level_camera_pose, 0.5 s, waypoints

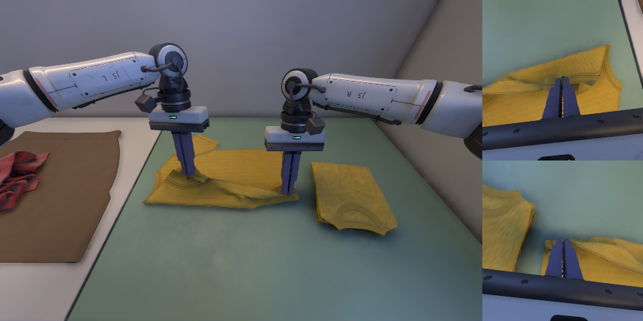R 123 407 299, 0 94 -33, -100 0 0, 3. L -141 375 338, 2 97 -26, -98 7 18, 4. Base. Head 3 45. Camera 1260, 0 71 71, 100 0 0
R531602325500594467400500500003 L465594335502597474402507518004 B500500500 E500500

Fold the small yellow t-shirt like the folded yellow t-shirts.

R531606329500593462400500500000 L465602342501596471405510530000
